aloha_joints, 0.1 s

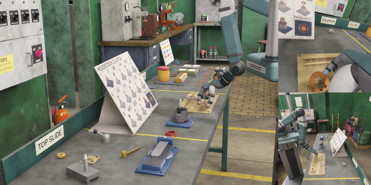R joints -55 54 140 -57 38, 266 345 31, -18 39 -90, 91 42 0, 30, tips 15 15 124, 15 77 126, 7 43 70. Torso joints 778. Base. Camera -1414 890 543, 96 -13 -25, -14 -99 -2
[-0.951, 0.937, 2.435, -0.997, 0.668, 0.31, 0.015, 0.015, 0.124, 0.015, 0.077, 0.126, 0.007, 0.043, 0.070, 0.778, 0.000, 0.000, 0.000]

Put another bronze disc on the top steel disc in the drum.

[-0.963, 0.915, 2.444, -0.989, 0.668, 0.15, 0.015, 0.019, 0.124, 0.015, 0.074, 0.125, 0.007, 0.043, 0.070, 0.778, 0.000, 0.000, 0.000]
